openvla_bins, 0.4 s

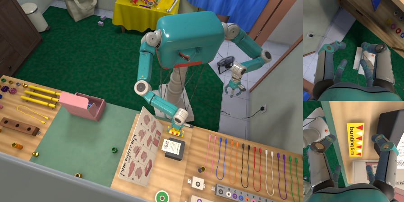R 169 183 1218, -1 45 89, -90 39 -21, 107, tips 0 -60 123, 60 0 123, 0 61 123, -60 0 123. L 589 -57 1282, 14 68 72, -43 70 -57, 54, tips 0 34 123, 33 0 123, 0 -33 123, -34 0 124. Base. Camera 1253, 1 -47 -88

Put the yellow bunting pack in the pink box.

129 137 141 129 128 127 218 128 128 128 128 128 128 128 128 128 128 128 128 128 128 128 128 128 128 108 128 128 128 128 128 128 128 128 128 128 128 128 128 128 128
